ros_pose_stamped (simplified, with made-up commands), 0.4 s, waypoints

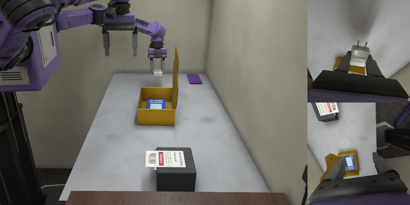R 406 -163 335, 0 0 -100, -100 9 0, 80. L 588 276 114, 1 -20 -98, 100 2 1, 45. Base. Camera 418 -1005 548, 11 90 -43, 99 -11 1
right_pose: {position: {x: 0.4064, y: -0.1633, z: 0.3352}, orientation: {x: 0.675, y: -0.738, z: 0.000, w: 0.001}}
right_gripper: {position: 0.0805}
left_pose: {position: {x: 0.5878, y: 0.2762, z: 0.1138}, orientation: {x: 0.696, y: 0.710, z: -0.070, w: 0.075}}
left_gripper: {position: 0.0445}
base: {forward: 0.0000, left: 0.0000, turn_left: 0.000}

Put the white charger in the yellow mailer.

right_pose: {position: {x: 0.4067, y: -0.1636, z: 0.3351}, orientation: {x: 0.675, y: -0.738, z: 0.000, w: 0.001}}
left_pose: {position: {x: 0.5621, y: 0.1025, z: 0.1161}, orientation: {x: 0.737, y: 0.668, z: -0.077, w: 0.070}}
left_gripper: {position: 0.0421}
